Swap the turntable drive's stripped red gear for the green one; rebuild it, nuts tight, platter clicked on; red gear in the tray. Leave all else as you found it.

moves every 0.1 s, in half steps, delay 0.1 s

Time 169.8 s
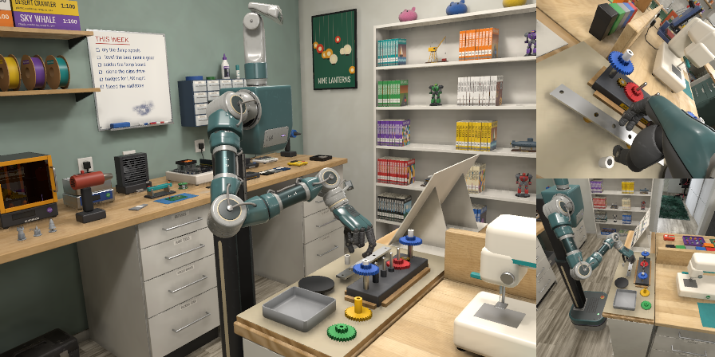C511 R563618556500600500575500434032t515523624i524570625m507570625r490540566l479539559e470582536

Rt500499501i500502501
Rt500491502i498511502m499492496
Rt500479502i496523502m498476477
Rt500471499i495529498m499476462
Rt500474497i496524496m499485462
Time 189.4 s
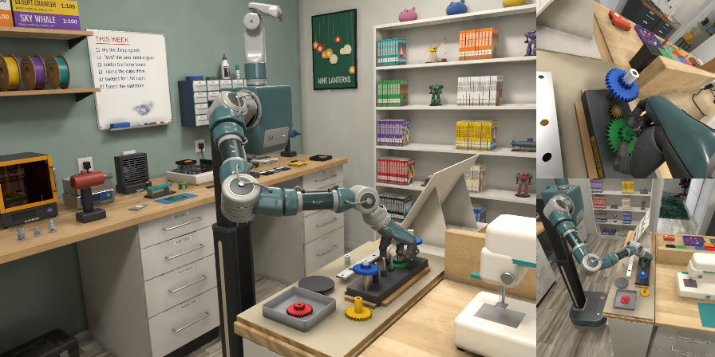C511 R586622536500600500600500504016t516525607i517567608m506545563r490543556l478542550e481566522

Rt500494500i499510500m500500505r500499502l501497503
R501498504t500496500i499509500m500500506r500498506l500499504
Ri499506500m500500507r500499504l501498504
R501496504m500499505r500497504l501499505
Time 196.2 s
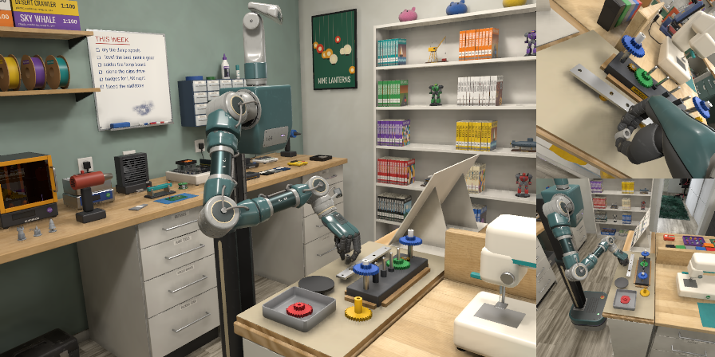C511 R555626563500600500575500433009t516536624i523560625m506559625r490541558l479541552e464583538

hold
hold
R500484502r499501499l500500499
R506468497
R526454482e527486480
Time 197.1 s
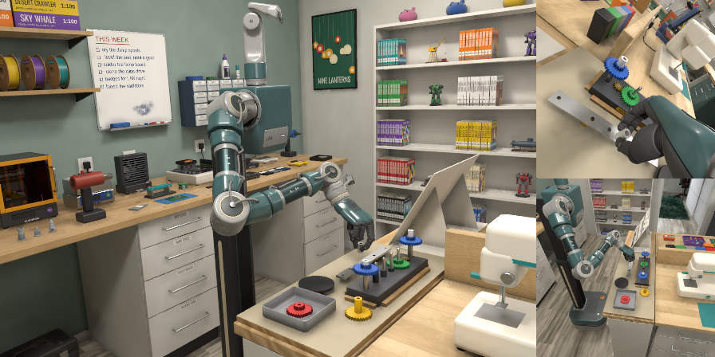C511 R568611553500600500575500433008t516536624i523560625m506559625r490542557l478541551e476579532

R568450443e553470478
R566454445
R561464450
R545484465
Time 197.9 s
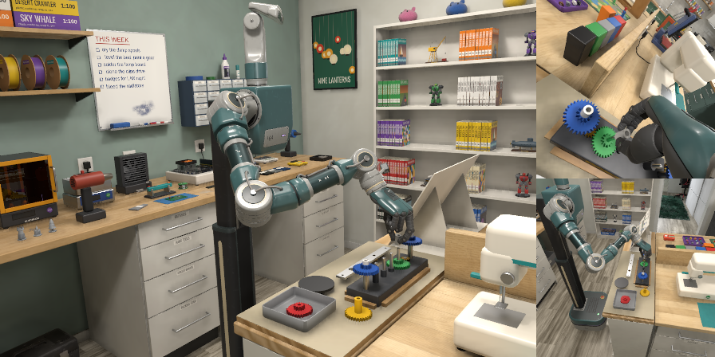C511 R586603537500600500575500433008t516536624i523560625m506559625r490542557l478541551e489572529

hold
R502506502
R502512502
R503514504
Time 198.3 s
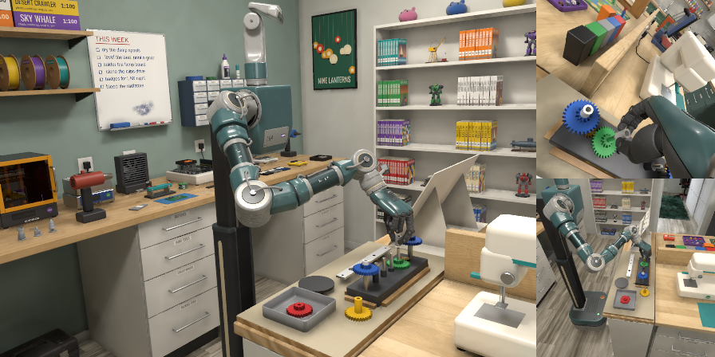C511 R586604537500600500575500433008t516536624i523560625m506559625r490542557l478541551e489573529

R501514504
R501518504
R498522502
R498526502
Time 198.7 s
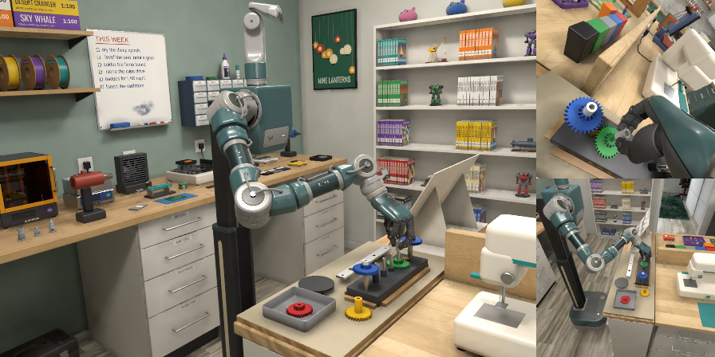C511 R586608537500600500575500433008t516536624i523560625m506559625r490542557l478541551e488574530

R498530502
R501526504t499505499i500498500r500501500
R500518502
R498508502
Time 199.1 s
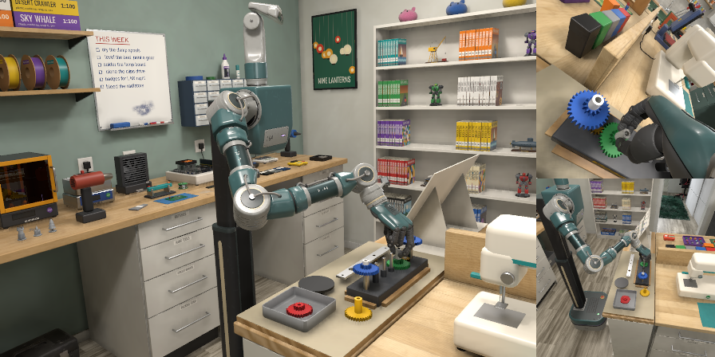C511 R586613537500600500575500433009t515536624i523559625m506559625r490543557l478541551e487576532

R498502502t499507498m500496499
Rt500508497i500497499m500495498
Rt500509497r500500499
Rt500507498m500496499
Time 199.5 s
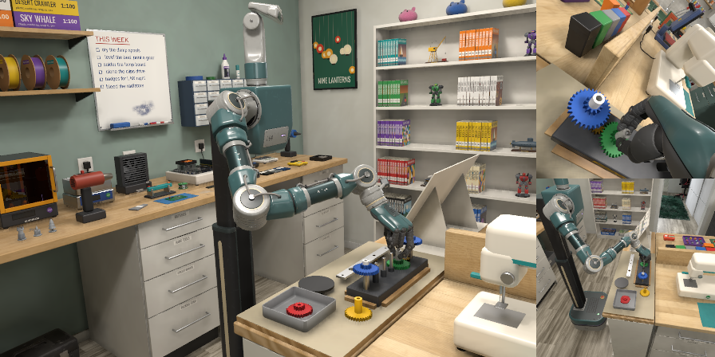C511 R586614537500600500575500433008t515536624i524559625m506559625r490543556l478541551e487576532

Rt500502500i500499500m500499500r500500499
Rt500499500i500501500m500501500r500500501
Rt500499500i500502500m500502500
Rt500498500i499503500m500502500
Rt500498500i499503500m500503500
Rt500493500i500506500m500506500r500500501l500499501
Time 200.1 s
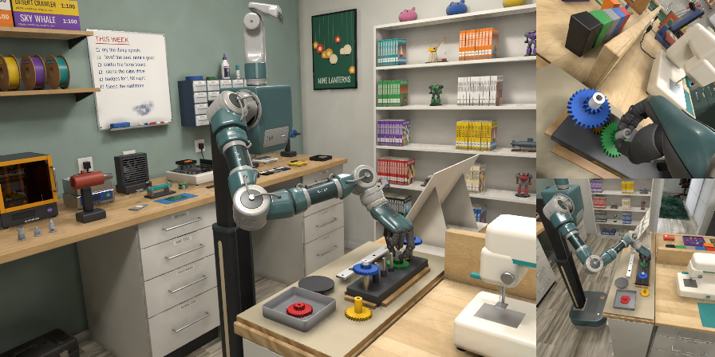C511 R586614537500600500575500433013t515534624i523562625m506562625r490543557l478541551e487576532

Rt500490500i500509500m500509500r500500503l501498503
Rt500491500i500507500r500500504l500498505
Rr500498506
Rr500498505l500500502
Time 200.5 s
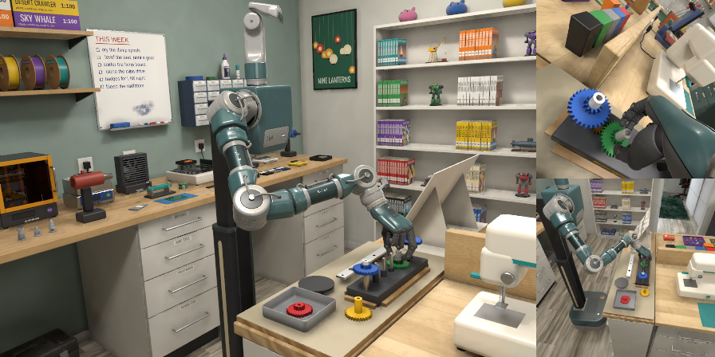C511 R586614537500600500575500433031t515524624i523570625m506570625r490542561l478539556e487576532

Rl501500502
Rt500497500i500503500m500502500r500500502
R501488504t500491500i500508500m500508500l500500502
R501472504t500486500i500513500m500513500r500500501l500500502e506488489
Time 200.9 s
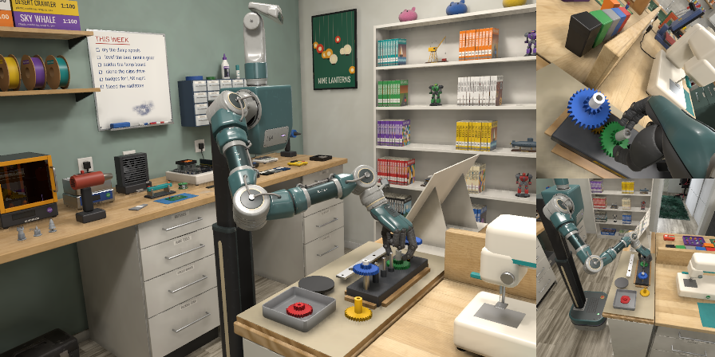C511 R586613537500600500575500433038t515521624i523574625m507573625r490541565l479539558e487576532

R503452506t500483500i500516500m500517500
R508438511t500483500i500517500m500517500
R525436529
R539444544
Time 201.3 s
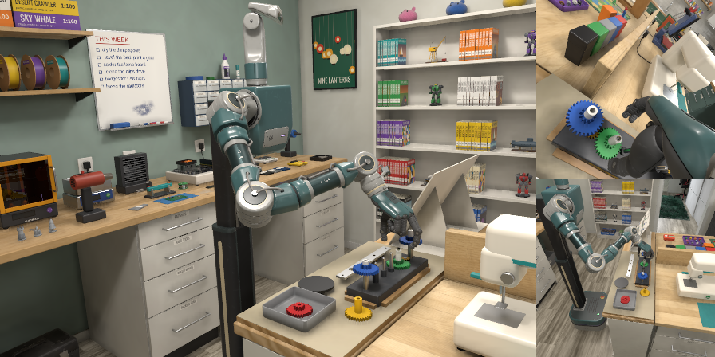C511 R588601540500600500574500433077t515501624i523593625m507593625r490540566l479539559e493573530

R549460553
R547478551
R534492539l500500501
R520496525
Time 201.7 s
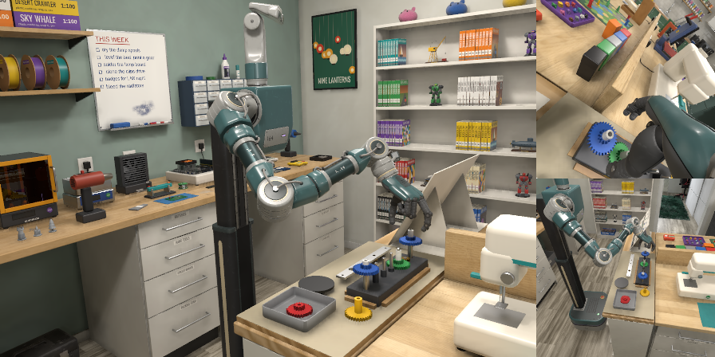C511 R598596549500600500575500433081t515499624i523595625m507595625r490540566l479539559e505572536

R508500515
hold
hold
hold
R500514502e495498495
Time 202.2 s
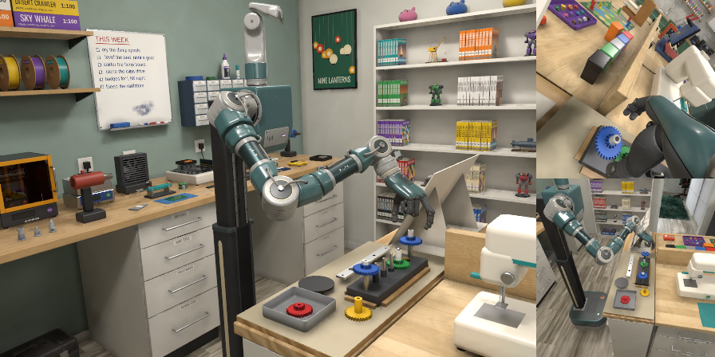C511 R599596551500600500575500433081t515499624i523595625m507595625r490540566l478539560e506572537

R500530500
R498544500
R498550502
R499542504
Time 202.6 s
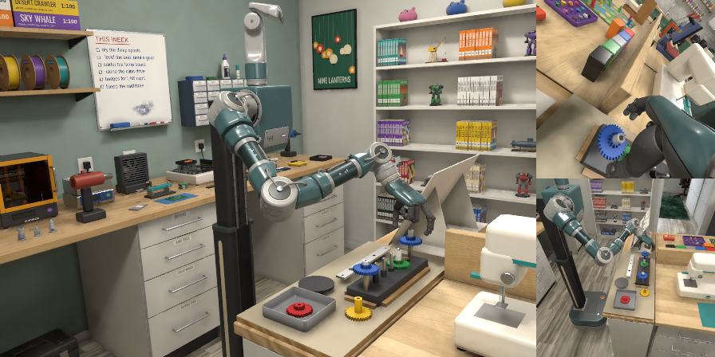C511 R599603551500600500575500433081t515499624i523595625m507595625r490540566l478539560e504574537

R501528504
R500514502
hold
hold
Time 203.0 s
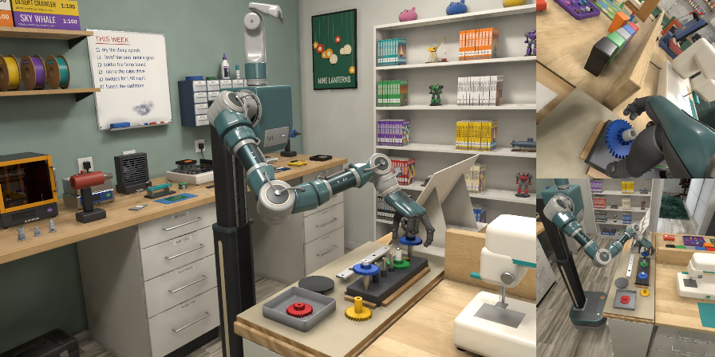C511 R599609551500600500575500433081t515499624i523595625m507595625r490540566l478539560e503575538

Rt500503500i500495500m500497500
R499500504t500509500i500490500m500492500
Rt500513500i500486500m500488500
Rt500512500i500493500m500488500
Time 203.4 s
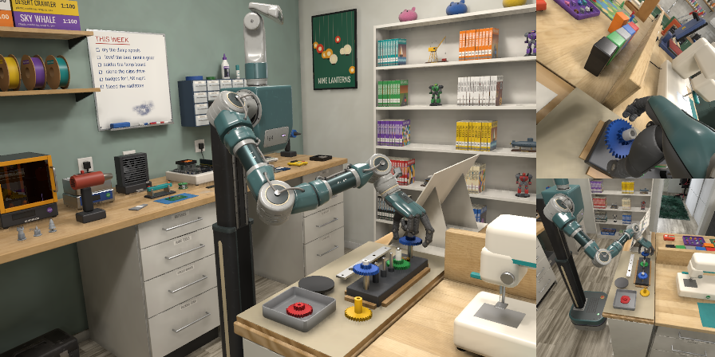C511 R599609551500600500575500433065t515507624i523585625m507587625r490540566l478539560e503575538

Rt500504500i500494500m500495500
R500500502t501500500i500499500m499500500
Rt500506500i500496500m500498499r500500499l501500499
Rt501513499i500495500m500495499r500500497l501500497
Rt501516499i500493500m500493499
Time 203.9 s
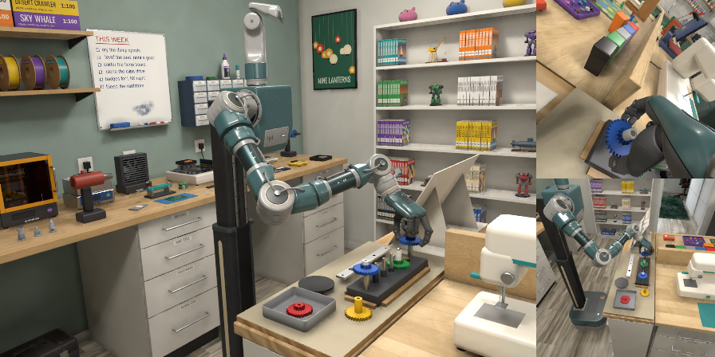C511 R599609551500600500575500433058t515510624i524582625m506583625r490540565l479539559e503575538

Rr500500497l501500497
Rt501515499i499491500m500492499r500500497l501500497
hold
Ri499491499r500500497l500500498
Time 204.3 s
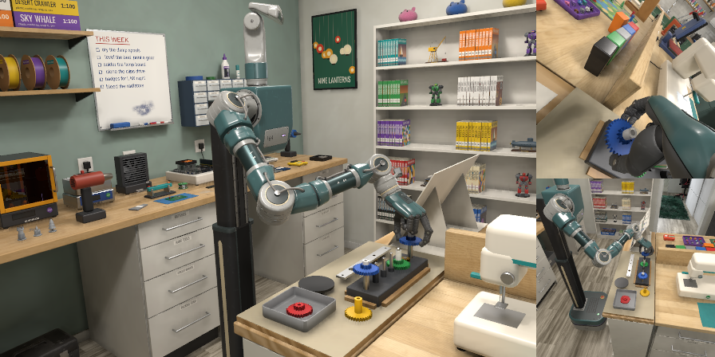C511 R599609551500600500575500433057t515510624i523582626m507582625r490540561l479539555e503575538

R501496504l500500498
R499482504r500501497l500500498
R496466501
R481462483
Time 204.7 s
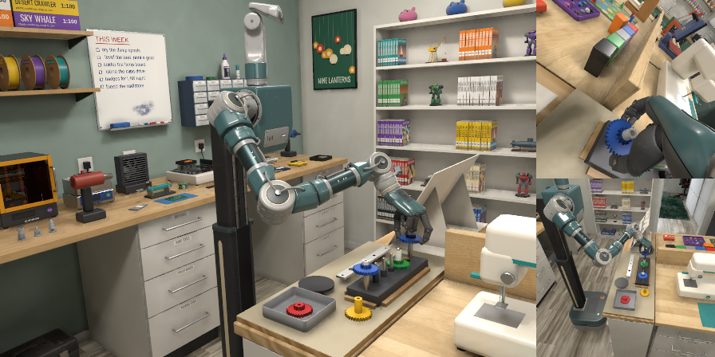C511 R599605551500600500575500433057t515510624i523581625m507582625r490541558l479539553e503574538

R466466463r499501498l500501499
R449482445
R442498438e433488458
R441508436e429486459
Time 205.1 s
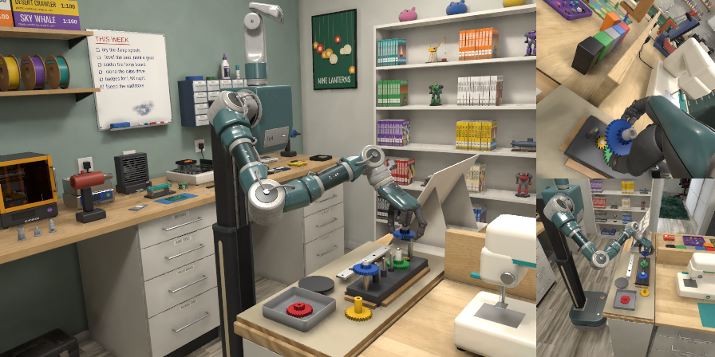C511 R589601540500600500575500433057t515510624i523581625m507582625r490542556l479540552e493572530

R446510442m499493499r500502499l500501499
R459514458
R474514474
R488510490
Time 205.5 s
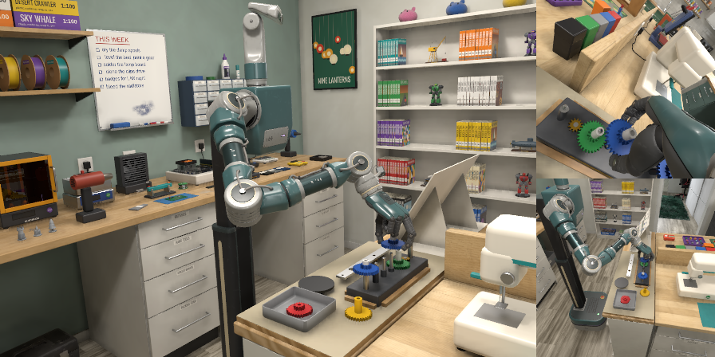C511 R580604529500600500575500433057t515510624i523581625m506582625r490543556l478541551e482571526

hold
hold
hold
R499506504498508500500
R497512505498516500500
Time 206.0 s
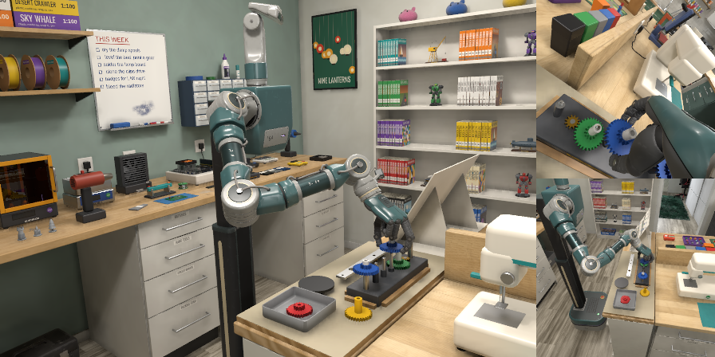C511 R580605529500600500574500433057t515510624i523582625m506582625r490543556l478541551e481571526

R497518507500512500500
R499518504
R500520502
R498522502
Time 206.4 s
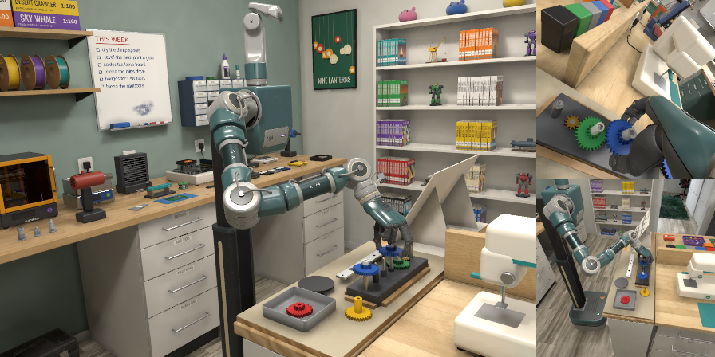C511 R580609529500600500569500428057t515510624i523582625m506582625r490543556l478541551e482573528

R498522502
R501522504
R501522504
R500520502
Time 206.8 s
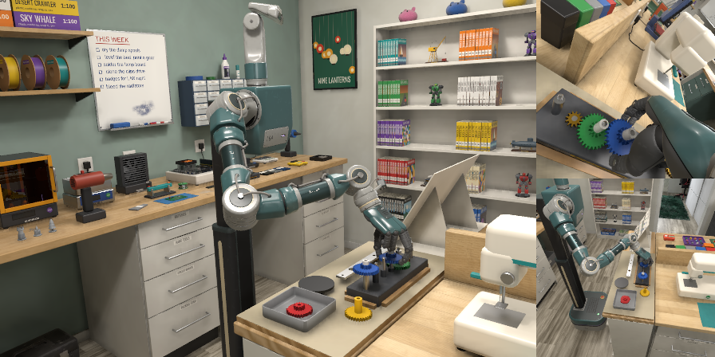C511 R580614529500600500569500428057t515510624i523582625m506582625r490543556l478541551e481575529

R498520502t500516499l500501500
R498518502
hold
hold
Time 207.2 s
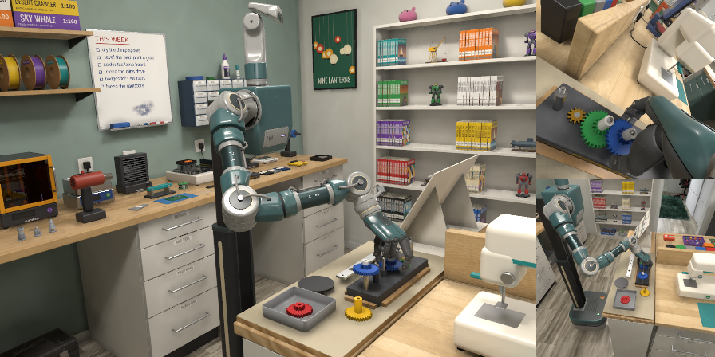C511 R580618529500600500569500428057t515510625i523582625m506582625r490543556l478542551e480576530

hold
hold
Rt500512499i500494500m500495499
Rt500504500i500498500m500498500
Rt500499500i500501500m500501500
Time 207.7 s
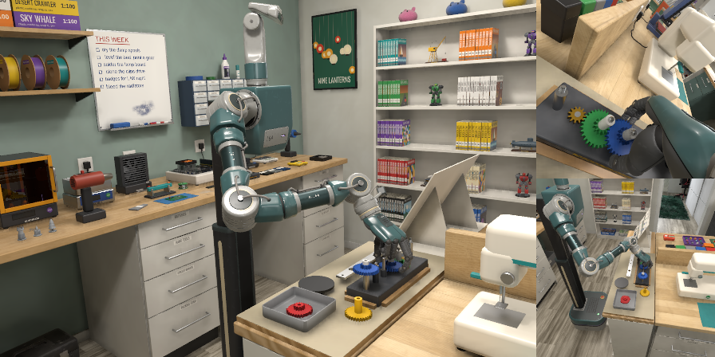C511 R580618529500600500569500428058t514510625i523582625m506582625r490543556l478542551e480576530

Rt500499500i500501500m500501500
R501500504t500498500i500502500m500502500
Rt500498500i500502500m500502500
Rt500495500i500506500m500506500r500499501l500499501
Rt500490500i500511500m500511500r500499502l501497503
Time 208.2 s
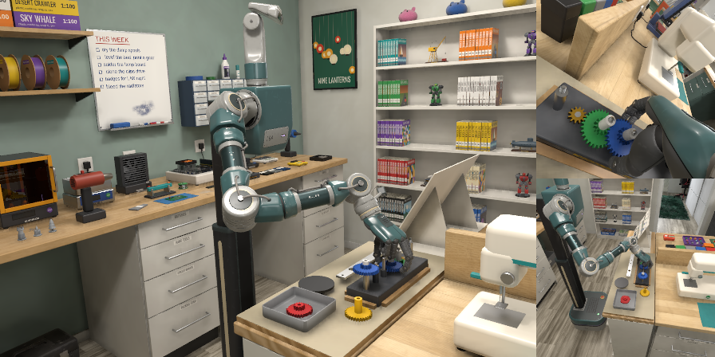C511 R580618529500600500569500428063t514507625i523585625m506585625r490543556l478542551e480576530

Rt500492500i500509500m500509500r500498506l501498506
Rr500499504l501499504
R498496502r500498506
R498484502r500499505l500500502
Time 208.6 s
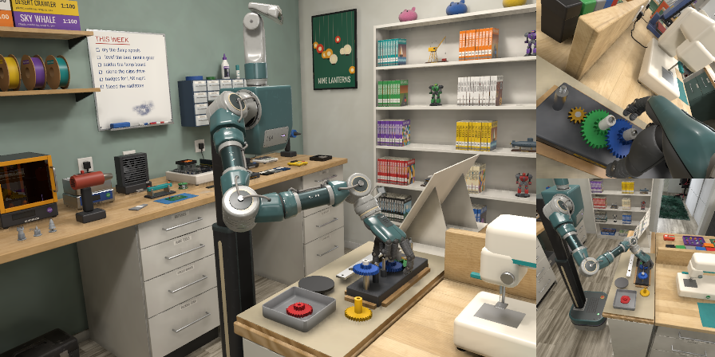C511 R580618529500600500569500428081t514498625i524594625m506594625r490541561l478540556e480576530

R498468502
R500444502e505480483
R495428497500496500500r500500501l501500502e502472475
R473434472500494500500e477468467
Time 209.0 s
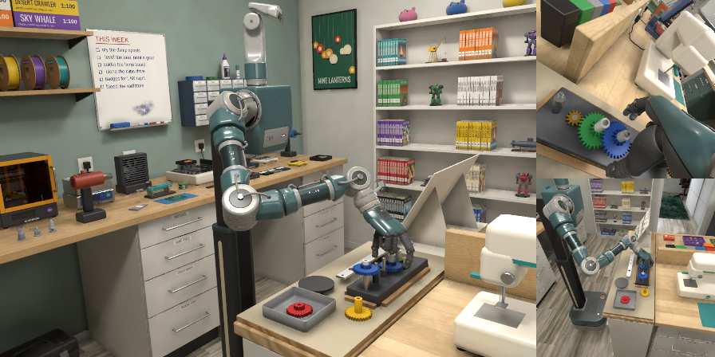C511 R580609529500600500570500428082t514498625i524594625m506595625r490540565l478540558e481572527

R449452447500494500500e445464462
R437466433500494500500
R437476431500494500500
R439484437500494500500
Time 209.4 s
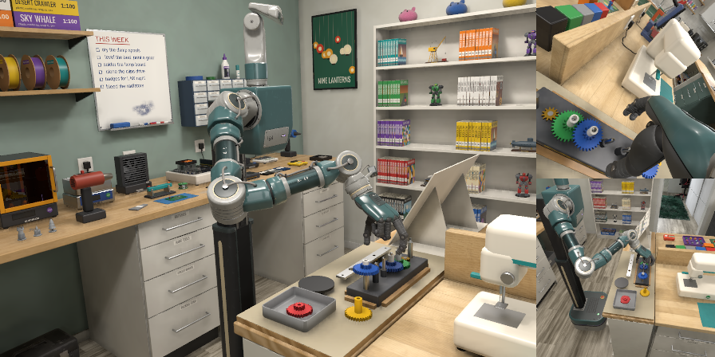C511 R569600517500600500573500432082t514498625i524594625m506595625r490540566l479539559e467564519

R447490444500494500500
R459494458
R473498472
R488500488
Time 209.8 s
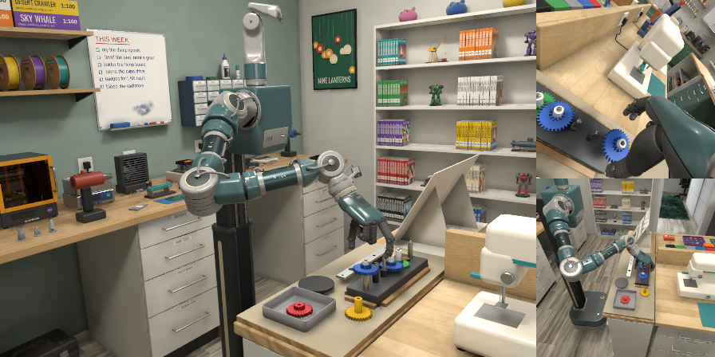C511 R559598506500600500575500434082t514498625i523594625m506595625r490540566l479539559e456558517

hold
hold
hold
R499512504
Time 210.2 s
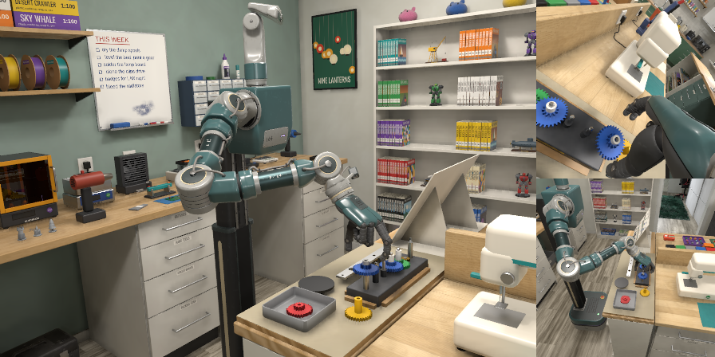C511 R558598504500600500575500434082t514498625i523594625m506595625r490540566l479539559e456558517

R499524504
R499536504
R499540504
R499534504
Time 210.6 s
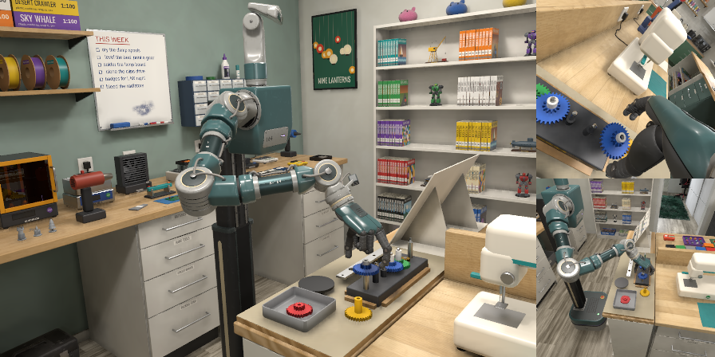C511 R558605505500600500575500434082t514498625i523594625m506595625r490540566l479539559e455561518

R498524502
R501512504
hold
hold
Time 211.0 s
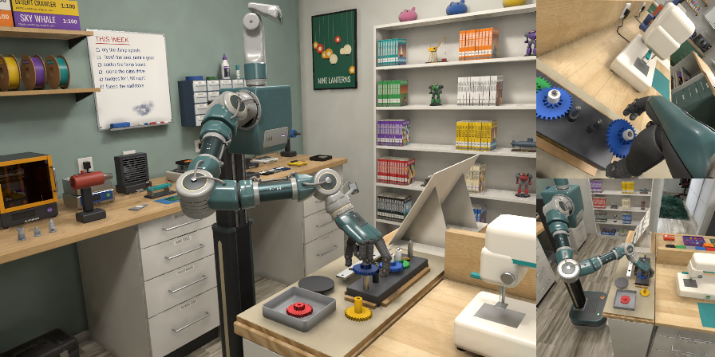C511 R558609505500600500575500434082t514498625i523594625m506595625r490540566l479539559e455562519

Rt501502500i500497500m500497500
Rt501507500i500492500m500492500
R498500502t500511500i500488500m500488500
Rt500510500i500488500m500488500
Rt500510500i500495500m500495500
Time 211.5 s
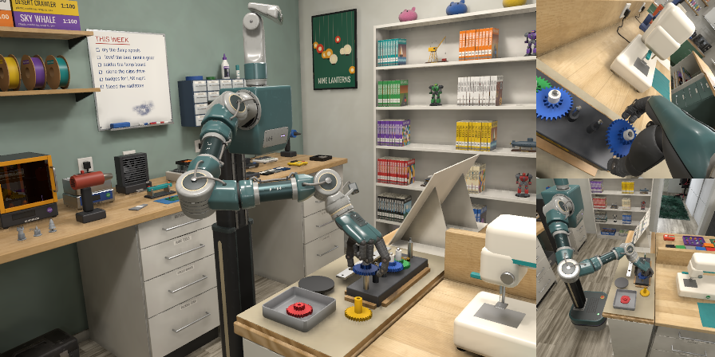C511 R558609505500600500575500434061t515508625i523583625m506583626r490540566l479539559e455562519

Rt500498500i501500500m500499500
Rt500504500i500498500m500498499
Rt500509500i499494500m500495499r500500497l500500498
Rt501514499i499493500m500493499
Rr500500497l501500497
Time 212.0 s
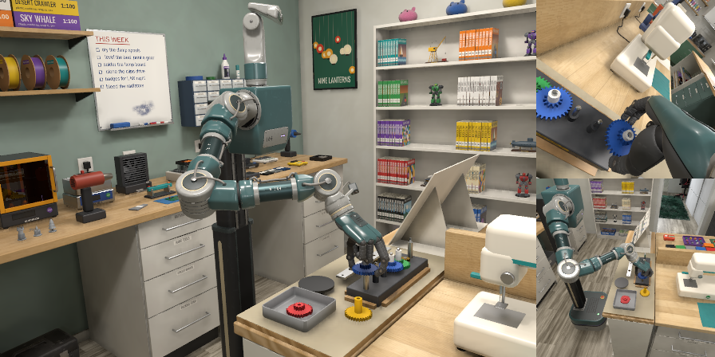C511 R558609505500600500575500434058t515509625i524582626m506582625r490540564l479540558e455562519

Rt501515499i500492499m500492499r500500497
Rt501514499r500500497l501501498
Rr500500497l500500498
R500496502r500500497l500500498
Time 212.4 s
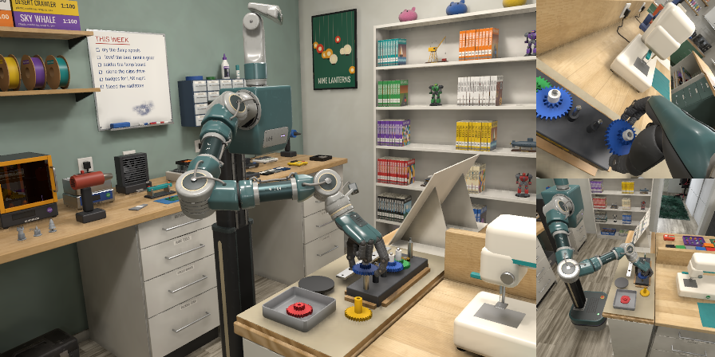C511 R558609505500600500575500434057t515510625i524581625m506581625r490540561l479540555e455562519

R501486504
R503472506r500501497l500501498e503486491
R510462515
R523460529
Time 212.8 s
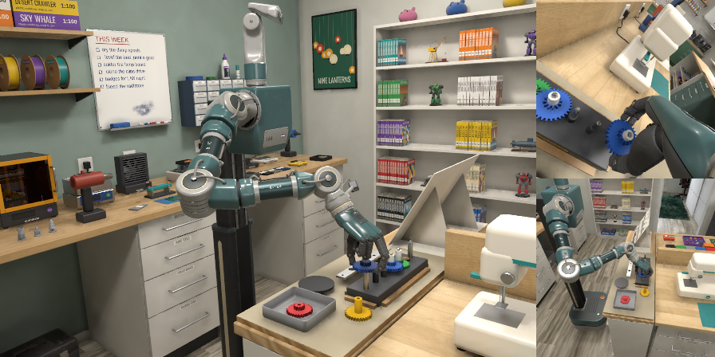C511 R558605505500600500575499434057t515510625i524581625m506581625r490541558l479540553e456560518

R537476545r500501499l500501499
R547494557
R550506559
R545512554r499501499
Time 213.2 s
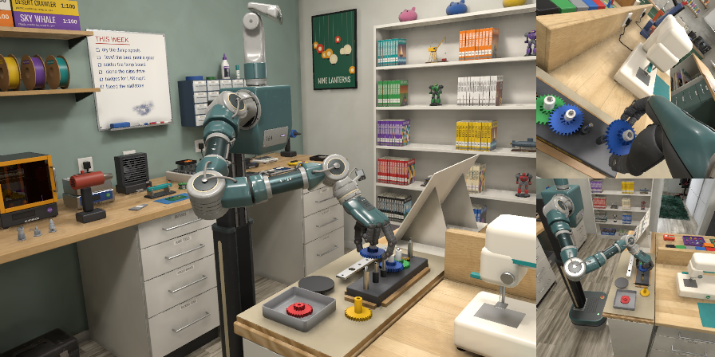C511 R566601515500600500575500434057t515509625i524581625m506581625r490542557l478542551e467565520

R532514539
R518514526
R506508511
hold
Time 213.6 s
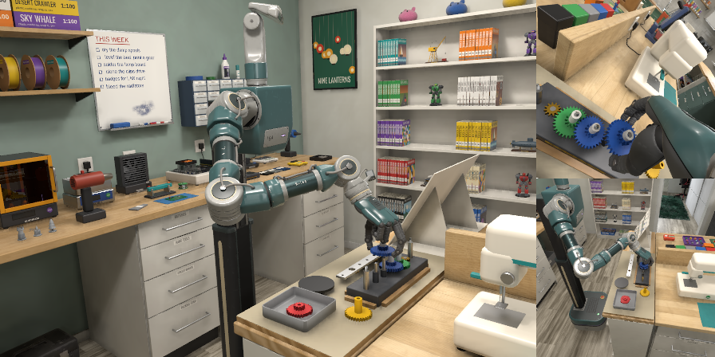C511 R573604522500600500575500434057t515509625i524581625m506581625r490542556l478542551e472569523

R500500502
hold
hold
R500504502500494500500
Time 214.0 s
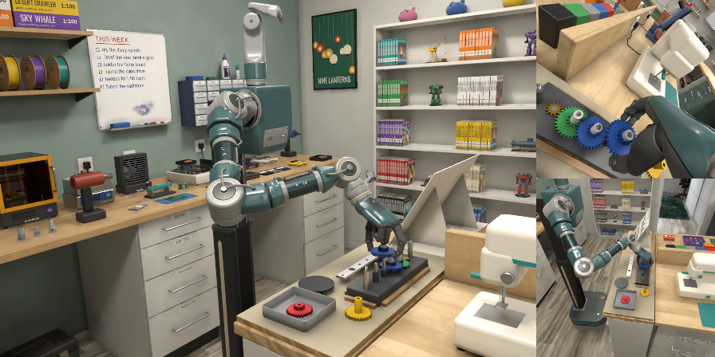C511 R573605521500600500575500434057t515509625i524581625m506581625r490542556l478542551e472569523

R500510500500490500500
R500514500
R500514502
R501516504
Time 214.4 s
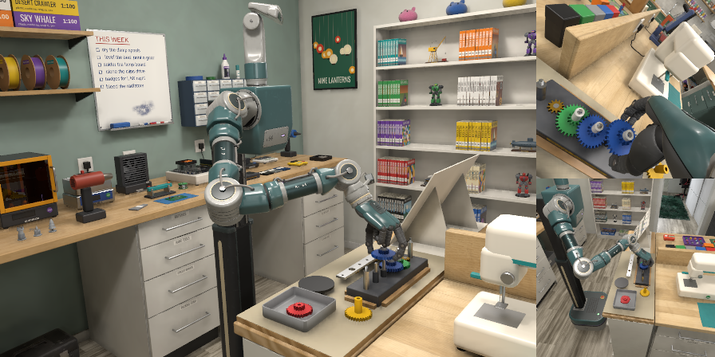C511 R573607521500600500578500437057t515509625i524581625m506581625r490542556l478542551e471569523

R499518504
R498520502
R498518502
R500518502
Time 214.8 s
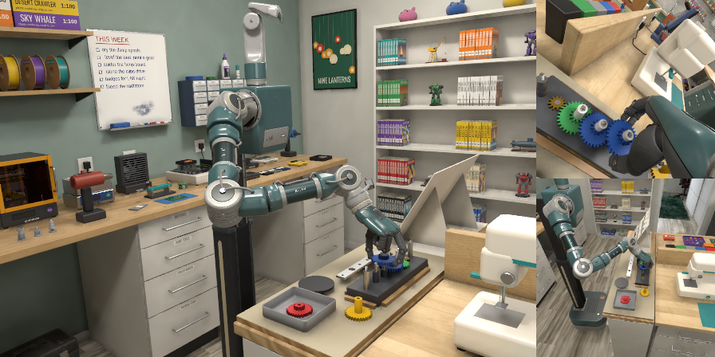C511 R573611521500600500578500437057t515509625i524581625m506581625r490542556l478542551e471570524

R500516502
R500516502e500498498
R499514504
R498508502
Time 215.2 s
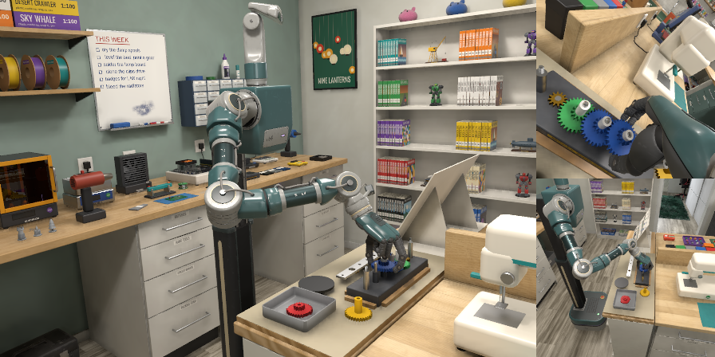C511 R573615521500600500578500437057t515509625i524581625m506581625r490542556l478542551e471570524

hold
R500500502
hold
Rt500511499i499494500m500495499r500501500
Rt500504500i500498500m500498500r500501500
Rt500499500i500501500m500501500r500499500
Rt500499500i500501500r500499500
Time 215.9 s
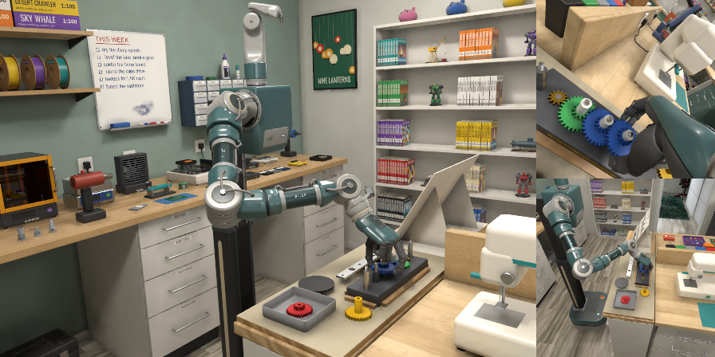C511 R573616521500600500578500437061t515507625i524583625m506582625r490542556l478542551e471571524

Rt500499500i500502500m500502500
Rt500498500i500503500m500503500
Rt500495500i500507500m500507500r500500501l500499501
Rt500490500i500511500m500512500r500498503l500498504
Rt500493500r500499506l500499503
Ri499505500r500499504l501498504
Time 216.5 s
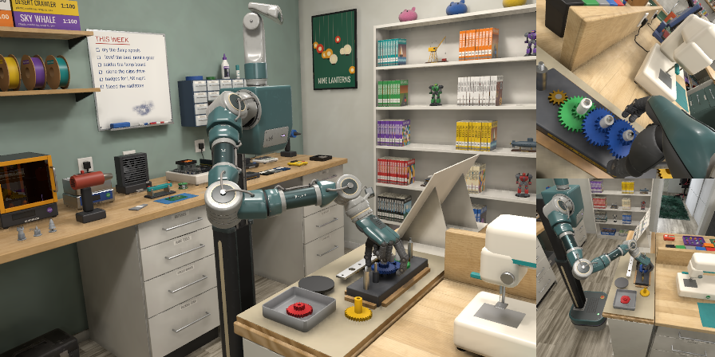C511 R573616521500600500578500437080t515499625i524593626m506594626r490540560l478540554e471571524

R498496502r500500503l501498503
R498484502r500500502l501499503
R498468502t500502500i500498500m500497500r500500504l500500503
R498446498t500508500i500492500m500492500
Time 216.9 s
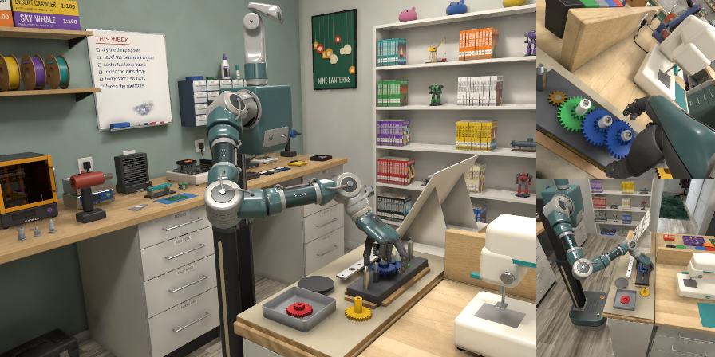C511 R573613521500600500578500437081t515499625i524594626m506595625r490540564l479539558e471570524

R490434487t500511500i500489500m500488500
R471446460500502500500t500511500i500489500m500488500
R453468434500504500500t500510500i500489500m500488500
R443484422t500510500i500489500m500488500
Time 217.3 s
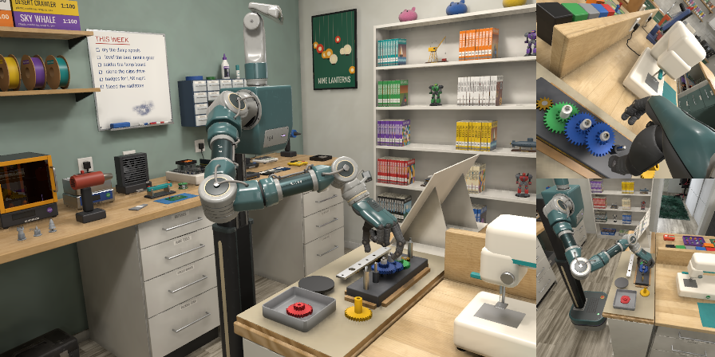C511 R567602513500600500577500436055t515511625i524581626m506580626r490540566l478539559e465564519

R443494420500502500500t500510500i500490500m500495500
R446510423500504502500t500509500i500494500m500494500
R448524429t500501499m500497499e452470491
R456540438498502500500t500505499i500495499m500493499r500500499l501501499e459478496
